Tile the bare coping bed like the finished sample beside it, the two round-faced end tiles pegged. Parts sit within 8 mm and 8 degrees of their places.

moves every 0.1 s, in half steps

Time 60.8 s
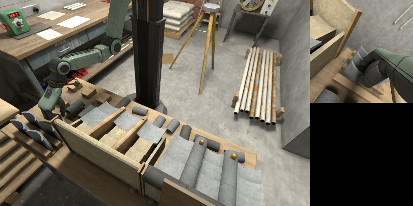C546 R381669386499600500453500412010t520541649i530572650m508569650r487548580e438620487

Rt499500500i500496500m500494500
R500500500i500495500m500499499
Ri500495500
Ri500495500
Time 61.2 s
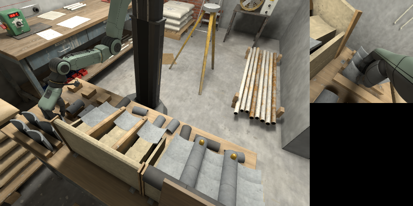C546 R381669386499600500453500412007t519540649i531567650m508566650r487548580e438620487

Rt500506498i500499499m500497499
Rt501514496i499496498m500494498r500500497
R500498500t502521493i498493497m499490496r500500496
R500490500t503522492i498490496m499489495
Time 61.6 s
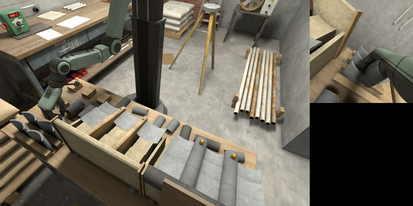C546 R381669386499600500453500412005t519542648i531566650m508566650r487548578e438620487

R500476500r500500497
R500452500t502521493r500500497
R503428500r500500497
R510410500494500502500r500501497
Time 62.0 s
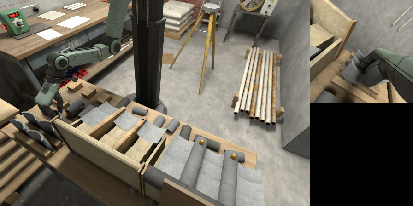C546 R381659386499600500453499412003t520543648i531566650m508565650r487549573e437619486

R520400503488500507500r500501497
R535402504483498510500
R551408502480498510500r500501497
R569420499481500509500
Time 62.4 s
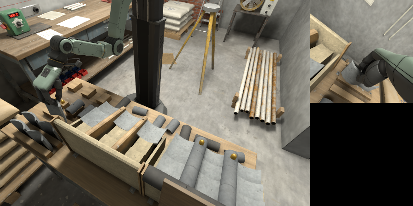C546 R388638386493599487454485413003t520543648i531566650m508565650r487550570e442622490

R581432495481500509500
R590448491483498510500m499489494r500502499
R596458489483498510500
R601468486481498509500
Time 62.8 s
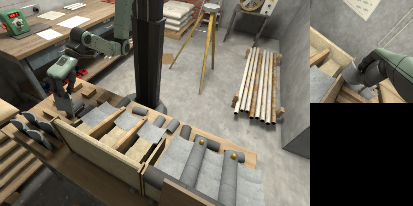C546 R407625384485595473456470416003t520543648i531566650m508565650r487552568e451625495

R602476480480498510500
R602484477480500510500
R601490476480500510500
R602494473480498510500
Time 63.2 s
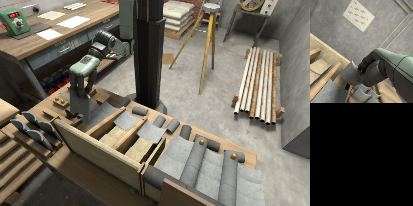C546 R429621379478589459459454421003t520543648i531566650m508565650r487552568e460628502

R602496473480498510500
R602498473480500510500
R602502473480500510500
R603506472480500510500
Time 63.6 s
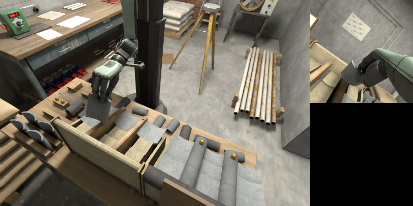C546 R452621372471580447463439429003t520543648i531566650m508565650r487552568e466628504

R602508473480500510500
R602510473480500510500
R600516474480500510500
R600520474480500510500
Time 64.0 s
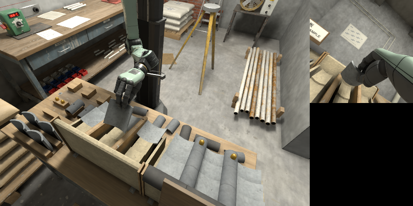C546 R474623366465568436468427440003t520543648i531566650m508565650r487552568e472627501

R597526474480500510500
R592532473481500509500
R583540474488500507500
R560536481
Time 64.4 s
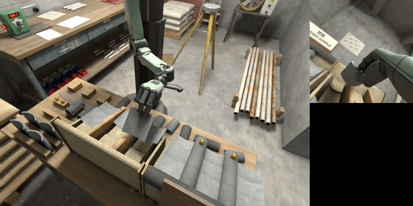C546 R495630359460557428473418450003t520543648i531566650m508565650r487552568e480624493

R535528487
R512516493499498498500
hold
hold
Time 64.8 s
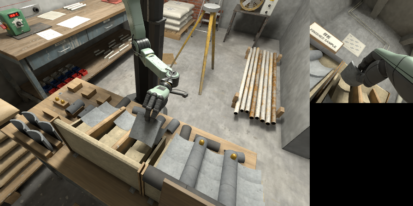C546 R499634357461556427473417451003t520543648i531566650m508565650r487552568e483622490

R500498503
hold
hold
hold
Rt503520493m499488494
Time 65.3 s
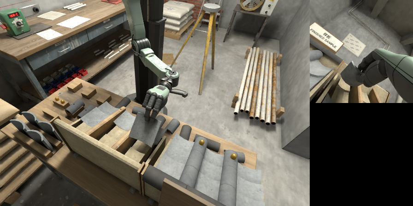C546 R499634358461556427473417451003t520543648i531566650m508565650r487552568e483622491

hold
hold
R499508498
R496522495500500503500
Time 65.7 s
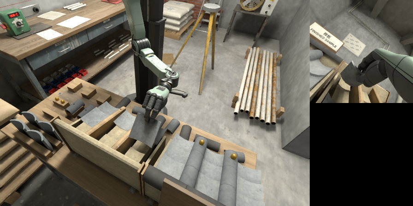C546 R499635357461556427474417451003t520543648i531566650m508565650r487552568e483622491

R494538492
R494548492
R496554495497500502500
R498554497492500503500
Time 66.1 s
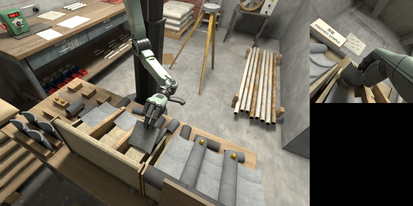C546 R498646356460554426475416452003t520543648i531566650m508565650r487552568e484621488

R501552502490500503500
R502550506491500504500
R500540503492500503500
R500526500497500502500
